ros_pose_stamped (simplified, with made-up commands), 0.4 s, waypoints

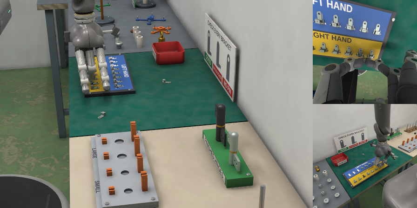R 417 -65 822, 1 -5 -100, 20 -98 5, 1, tips 0 -14 158, 30 117 164, 0 10 161, -30 111 168. Camera 521 -1571 1446, 6 90 -43, 100 -8 -2
pose: {position: {x: 0.4173, y: -0.0647, z: 0.8220}, orientation: {x: 0.995, y: 0.101, z: 0.004, w: 0.027}}
gripper: {position: 0.0009}
thumb: {thumb_x: 0.0000, thumb_y: -0.0143, thumb_z: 0.1584}
index: {index_x: 0.0303, index_y: 0.1166, index_z: 0.1641}
middle: {middle_x: 0.0000, middle_y: 0.0100, middle_z: 0.1605}
ring: {ring_x: -0.0303, ring_y: 0.1111, ring_z: 0.1677}

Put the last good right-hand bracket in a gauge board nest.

pose: {position: {x: 0.4130, y: 0.0220, z: 0.8256}, orientation: {x: 0.881, y: 0.472, z: 0.012, w: 0.020}}
gripper: {position: 0.0006}
thumb: {thumb_x: 0.0000, thumb_y: -0.0123, thumb_z: 0.1570}
index: {index_x: 0.0303, index_y: 0.1169, index_z: 0.1640}
middle: {middle_x: 0.0000, middle_y: 0.0073, middle_z: 0.1588}
ring: {ring_x: -0.0303, ring_y: 0.1112, ring_z: 0.1672}
